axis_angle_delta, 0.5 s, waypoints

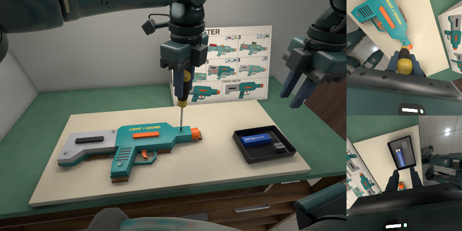R 317 -394 221, 0 0 -100, -98 20 0, 30. L 432 -166 223, 1 0 -100, 54 -84 1, 29. Base. Head -19 43. Camera 107 -27 459, 69 -24 -68, -33 -95 0

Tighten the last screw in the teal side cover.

right position: 0.0 0.0 0.0
left position: 0.1 0.2 -0.2; rotation: 0.01 0.00 -1.00 68.9; gripper: 0.0
base: 0.0 0.0 0.0
